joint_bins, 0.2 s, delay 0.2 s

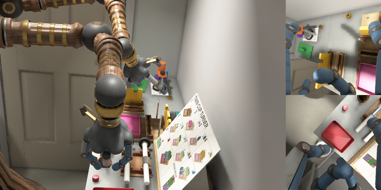R joints -11 92 92 97 -90 -100 -86, 603 -544 203, 0 21 -98, 100 -1 0, 30, tips 0 -25 179, 109 0 179, 0 25 179, 26 0 113. L joints 15 102 -111 99 -111 98 39, 747 97 207, 42 53 -74, 72 -69 -9, 195, tips 0 113 178, 110 0 179, 0 -107 179, 26 0 114. Torso joints 360. Base. Camera 627 -1335 826, 7 90 -43, 100 -3 9

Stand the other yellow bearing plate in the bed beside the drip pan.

128 128 128 128 128 128 128 39 128 128 128 128 128 128 128 128 128 128 128 128 124 132 119 126 141 136 154 254 128 128 128 128 128 128 128 128 128 128 128 128 127 128 128 128
